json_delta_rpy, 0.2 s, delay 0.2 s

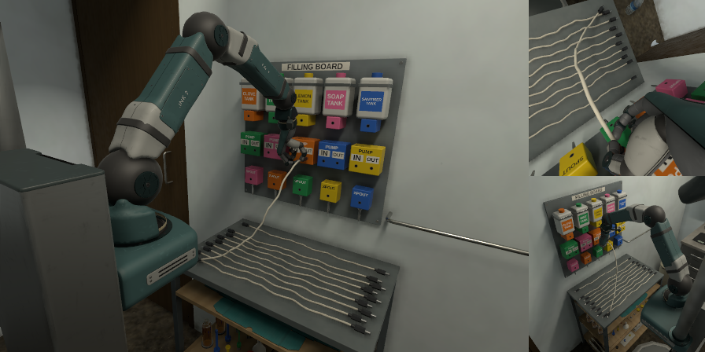R 667 -72 351, 41 -60 -69, 2 76 -65, 0, tips 18 34 108, 21 49 107, 6 45 62. Base. Camera -251 -489 591, 82 50 -28, 53 -85 3

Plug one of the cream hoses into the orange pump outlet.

{"arm": {"position": {"x": 12.8, "y": 0.1, "z": -0.7}, "rotation": {"roll": 0.1, "pitch": 0.2, "yaw": 0.0}, "thumb": {"thumb_x": 0.2, "thumb_y": 2.1, "thumb_z": -1.7}, "index": {"index_x": 1.1, "index_y": -1.7, "index_z": -0.8}}}
